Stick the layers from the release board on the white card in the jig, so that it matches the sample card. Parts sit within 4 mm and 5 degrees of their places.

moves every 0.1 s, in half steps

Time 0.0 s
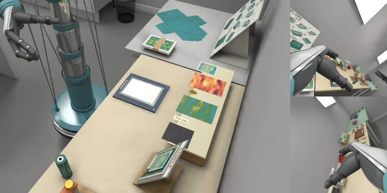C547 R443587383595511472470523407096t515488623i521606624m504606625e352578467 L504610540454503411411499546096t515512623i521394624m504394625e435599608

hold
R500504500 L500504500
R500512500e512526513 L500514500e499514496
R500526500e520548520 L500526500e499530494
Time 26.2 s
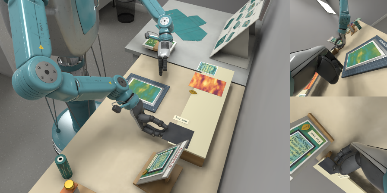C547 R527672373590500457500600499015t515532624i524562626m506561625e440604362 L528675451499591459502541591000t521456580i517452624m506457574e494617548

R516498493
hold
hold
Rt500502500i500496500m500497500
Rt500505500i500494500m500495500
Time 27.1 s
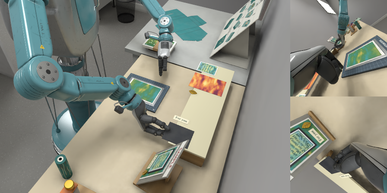C547 R528671372590500457500600499002t515537624i524554626m506555626e441604362 L528675451499591459502541591000t521456580i517452624m506457574e494617548

Rt500504500i499500499m500496500
Rt500502499i499497499m500499499
Rt500505498i499495498m500498498
hold
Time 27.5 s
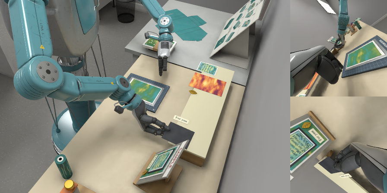C547 R528671372590500457500600499000t515539624i524552626m507553625e441604362 L528675451499591459502541591000t521456580i517452624m506457574e494617548

Rt501506498m499497499
Ri499497499
R498494502
R495480503
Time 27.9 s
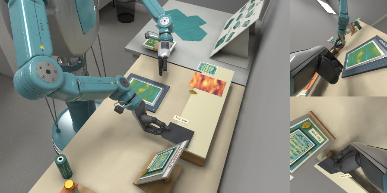C547 R528671372590500457500600499000t515539624i524551626m506552625e441604362 L528675451499591459502541591000t521456580i517452624m506457574e494617548

R490472520502500502500
R480472549
R472480578503500505500
R468490598503500507500
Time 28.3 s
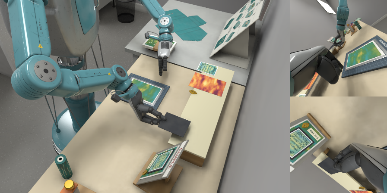C547 R525666379590502457499600500000t515539624i524551626m506552625e441603362 L528675451499591459502541591000t521456580i517452624m506457574e494617548

R466498605502500509500e527534528
R465504609504500511500
R463508609507500514500
R462514607509500516500
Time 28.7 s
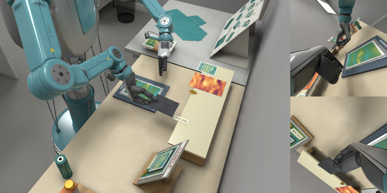C547 R517667404590511458489599504000t515539624i524551626m506552625e446612369 L528675451499591459502541591000t521456580i517452624m506457574e494617548

R460520604509500518500
R461528602510500522500
R460530598512500523500
R463528590510500522500
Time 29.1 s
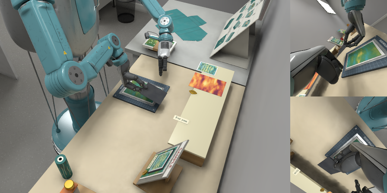C547 R508672426587528459475596511000t515539624i524551626m506552625e451622381 L528675451499591459502541591000t521456580i517452624m506457574e494617548

R471522574509500518500
R479516551506500511500
R488510528503500507500
R496504511 L500500500500502500500
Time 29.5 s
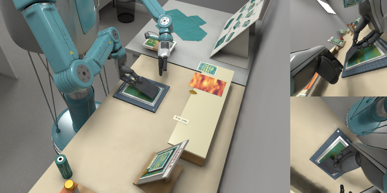C547 R503676438584538460466593515000t515539624i524551626m506552625e453627389 L528675451499591459502541591000t521456580i517452624m506457574e494617548

hold
R502500498502500500500
hold
R500500500
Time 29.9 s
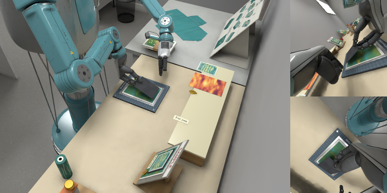C547 R503676438584538461465592516000t515539624i524551626m506552625e454627389 L528675451499591459503541591000t521456580i517452624m506457574e494617547

hold
hold
R500502500502500500500 L496502489
R500504500504500499500 L489504475
R498506500508502500500 L477506454
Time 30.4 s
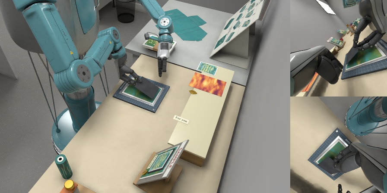C547 R503677438584539461465592517000t515539624i524551626m506552625e453627389 L527675449499591459503541591000t521456580i517452624m506457574e494617546

R498508500510502500500 L468508436
R500510500508500500500 L462514425
R500512500 L466520428
L475528452
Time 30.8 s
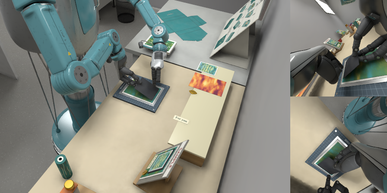C547 R503679438583541463466591522000t515539624i524551626m506552625e452627388 L520678434498591459503541591000t521456580i517452624m506457574e491619533

L489532482
L496528497e489506482
R500500500t500504499i499498500 L500520500e497500487
Rt500501500i500499500m500499500
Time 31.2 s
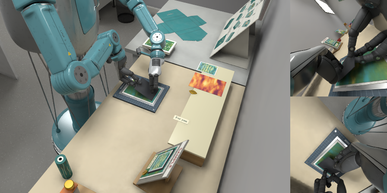C547 R503679438583541463465591522000t515539624i524552626m506553626e452627388 L518683432499591459503541591000t521456580i517452624m506457574e488620528

Rt500499500i500500499m500501500
Rt500498500i501504501m500501500 L500508502
Rt500498500i500504500m500502500
Rt500498500i501506501m500503500
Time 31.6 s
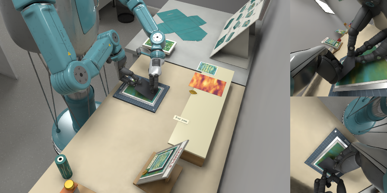C547 R503679438583541463465591522002t515537624i524553626m506554626e452627388 L518683432499591459503541591000t521456580i517452625m506457574e488620528

Rt500495500i500508499m500507499 Li500501500
Ri500512498
Ri501512498m500505500 Li500502499
Ri500508497
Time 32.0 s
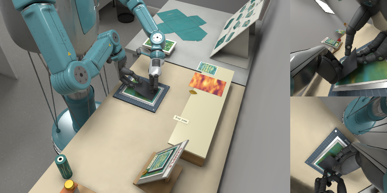C547 R503679438583541463466591522014t515533624i524563625m506560625e452627387 L518684432499591459503541591000t521456580i517453624m506457574e488620528

R500502500502500502500i499500500m501502500 Li500501500
R500502500503500513500i499496501 L500508502
R502502498507500524500m501502500 Li500499500
R504500499510500531500 L502508502
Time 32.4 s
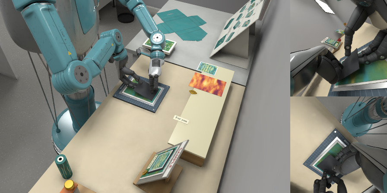C547 R503680438579549464457587525016t515532624i524563625m507563626e453626387 L518684431499591459503541591000t521456580i517452624m506457574e488620527

R504500499510500531500 L502508500i500501500
R504500499510498531500m500499499 Li500501500
R504500499512498531500 L500508502
R504500499512500533500i500498499m499499499 L500508502
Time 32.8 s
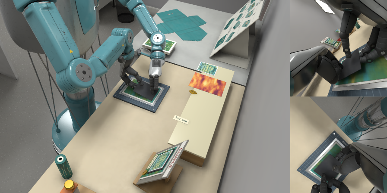C547 R503681438566569470439573531016t515532624i524562626m507563625e457623386 L519684431499591459503541591000t521456580i517452624m506457574e488620527

R504502501510500531500 L502508502
R502500502507500518500m499498500
R497500504503500507500
R493500503i500499500m500499500 L500508502
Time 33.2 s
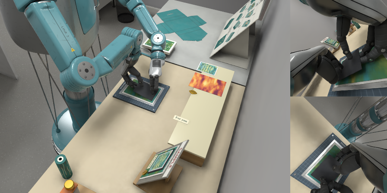C547 R503681438555579473429562534014t515532624i524561625m506562625e459622387 L519684431499591459503541591000t521456580i517453624m506457574e488620526

R493500503
R493500503 Li500499500
R493500503 L500510502
R491500502
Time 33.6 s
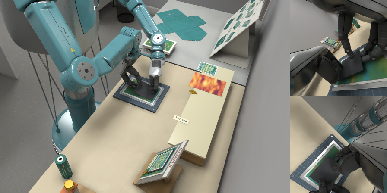C547 R501681439555579473429561534014t515532624i524561625m506562625e459623387 L519685431499591459503541591000t521456580i517453624m506457574e487620526

R493500503 L499508504
R491498504
R491496504i500501500 L500506502
R493498503
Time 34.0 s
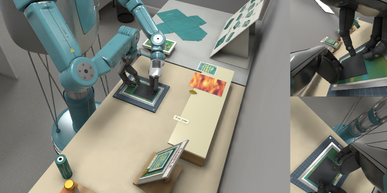C547 R500681440555579473429562534014t515532624i524561625m506561625e458623387 L519685431499591459503541591000t521456580i518454624m506457574e487621526

Li499497501
hold
hold
R502496498499500496500 Li499497501
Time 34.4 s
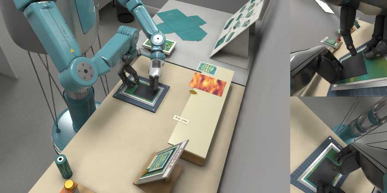C547 R499681440556579473429562534015t515532624i524561625m506561625e458623387 L519685431499591459503541591000t521456580i517453624m506457574e487621526

R503490495496500491500 L500508502
R506482491491500484500 Li499497501
R509476487488500477500
R509474486487500473500
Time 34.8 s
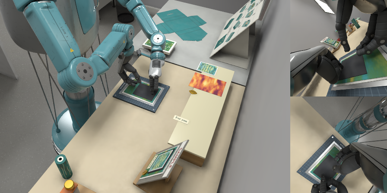C547 R501676438565569468438573530015t515532624i524561625m506561625e458622386 L519685431499591459503541591000t521456580i517452625m506457574e487621526

R509476486489500473500 Li499497501
R506482489490500480500
R506488493492500488500
R503494496
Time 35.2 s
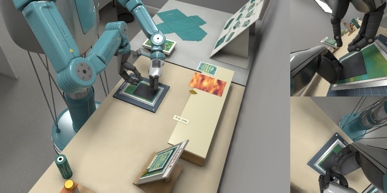C547 R503672436574557464448582525015t515532624i524561625m506561625e457622385 L519685431499591459503541591000t521456580i517452625m506457574e487621526

R502498498500500498500
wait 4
R500502498
hold
hold
hold
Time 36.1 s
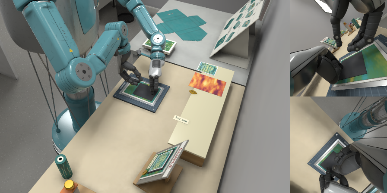C547 R503672436574557464449582525015t515532624i524561625m506561625e457622384 L519685431499591459503541591000t521456580i517452625m506457574e487621526

L502496500
L499484504500498500500e517494526
L489474524494494499500i500499500e521500568
L473470550486492497500i500502499e511512604
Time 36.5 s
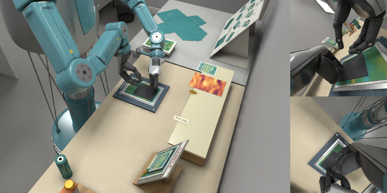C547 R503672435574557465449582525015t515532624i524561625m506561625e457622384 L518682433500591458501542591000t521456580i517450625m506457574e490620532

L460472576480488498500
R502502500 L451476588476484497500i500502500
R513500507498500498500 L448480594474484497500i500503499
R527498516497500495500 L448480594472484496500i500502500
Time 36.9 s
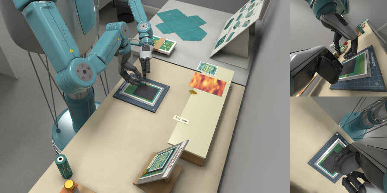C547 R504672436574557464449582525015t515532624i524561625m506561625e457622385 L509677450507583445493556583000t521456580i517452624m506457574e483627560

R551496531494500491500 L450480594472484496500i500500501
R573494542493500484500 L450480596473484494500e349546579
R588494551491500482500 L450482596475482495500
R595492556490500480500 L452484594475482495500
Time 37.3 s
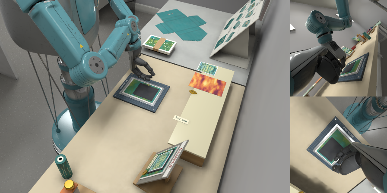C547 R518671444579548462457588521015t515532624i524561625m506561625e466623396 L498672469517571431486571569000t521456580i517453624m506457574e454636578

R596492558490498480500 L456486587476484495500
R597494557490498480500 L462488574478486496500
R599494555490498480500 L470490555484490497500
R599496557492498480500 L480494539488492498500
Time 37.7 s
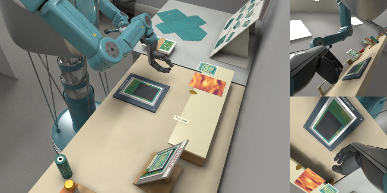C547 R539669456585532459471595513015t515532624i524561625m506561625e476622413 L490668484525560424482580557000t521456580i517452624m506457574e429636582

R593498554492498480500 L492498521
R585500546493498482500
R563502533495498487500e521474566 L500500500
R539502520498500491500e518474542
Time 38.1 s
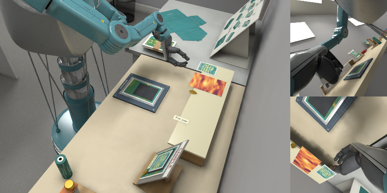C547 R556668466588519457483598508015t515532624i524561625m506561625e482617431 L489668487527557423481582554000t521456580i517452624m506457574e425635581

R518500510e512482519
hold
R500502500500498500500
hold
